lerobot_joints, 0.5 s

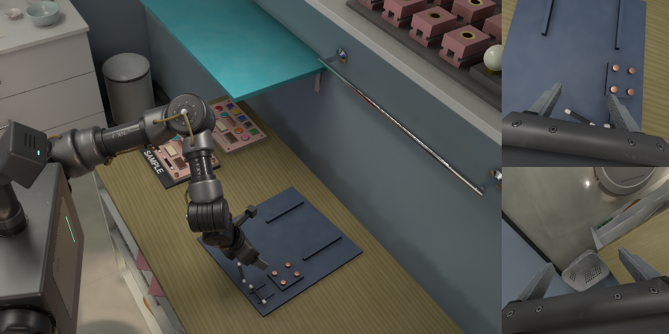R joints -17 134 21 114 -68 37 137, 417 -451 257, 0 0 -100, 0 100 0, 110. L joints 110 2 -124 107 -71 -14 37, 565 122 60, 47 21 -86, 41 -91 0, 79. Torso joints 622. Base. Camera 421 -803 1289, 10 71 -69, 99 -14 0
{"right_j1.pos": -17.4, "right_j2.pos": 134.3, "right_j3.pos": 21.4, "right_j4.pos": 113.9, "right_j5.pos": -68.3, "right_j6.pos": 36.7, "right_j7.pos": 136.6, "right_grip.pos": 100, "left_j1.pos": 110.4, "left_j2.pos": 2.4, "left_j3.pos": -124.0, "left_j4.pos": 106.7, "left_j5.pos": -71.2, "left_j6.pos": -14.3, "left_j7.pos": 36.6, "left_grip.pos": 72, "t1.pos": 621.6, "forward.pos": 0.0, "left.pos": 0.0, "turn_left.pos": 0.0}

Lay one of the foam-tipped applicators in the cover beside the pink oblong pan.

{"right_j1.pos": -17.3, "right_j2.pos": 134.4, "right_j3.pos": 21.4, "right_j4.pos": 113.8, "right_j5.pos": -68.4, "right_j6.pos": 36.9, "right_j7.pos": 136.5, "right_grip.pos": 100, "left_j1.pos": 108.8, "left_j2.pos": -9.4, "left_j3.pos": -121.0, "left_j4.pos": 93.8, "left_j5.pos": -72.4, "left_j6.pos": -6.7, "left_j7.pos": 36.6, "left_grip.pos": 72, "t1.pos": 620.2, "forward.pos": 0.0, "left.pos": 0.0, "turn_left.pos": 0.0}
